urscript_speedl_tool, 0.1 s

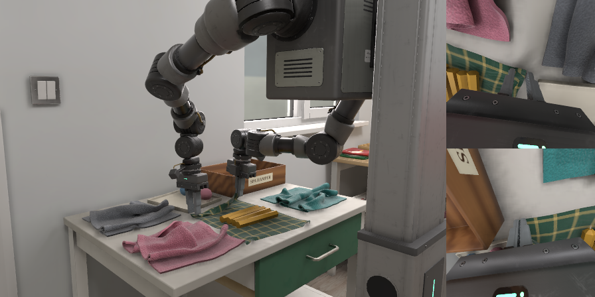R 59 380 1363, -7 99 7, 68 10 -72, 2. L -95 385 1176, 7 100 -7, -68 10 72, 24. Base. Camera 410, 0 15 99, 100 0 0

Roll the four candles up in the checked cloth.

speedl(in_tool([0.000, 0.000, 0.000, 0.00, 0.00, 0.00]), a=5) # right
rq_move(255) # right
speedl(in_tool([-0.009, -0.004, -0.018, 0.00, 0.00, 0.00]), a=5) # left
rq_move(161) # left
set_base([0.000, 0.000, 0.00])
